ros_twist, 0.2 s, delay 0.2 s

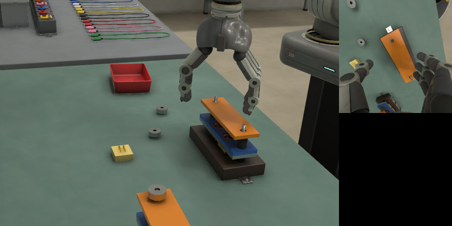R 518 70 143, -1 1 -100, -68 73 1, 113, tips 0 -73 177, 30 64 178, 0 64 178, -30 64 178. Camera 1179 768 552, -54 -72 -43, -81 58 5

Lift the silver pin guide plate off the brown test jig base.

twist: {linear: {x: -0.016, y: 0.035, z: -0.132}, angular: {x: 0.01, y: 0.02, z: 0.71}}
gripper: {position: 0.084}
thumb: {thumb_x: 0.000, thumb_y: 0.030, thumb_z: 0.002}
index: {index_x: 0.000, index_y: -0.018, index_z: 0.000}
middle: {middle_x: 0.000, middle_y: -0.033, middle_z: 0.000}
ring: {ring_x: 0.000, ring_y: -0.033, ring_z: 0.000}
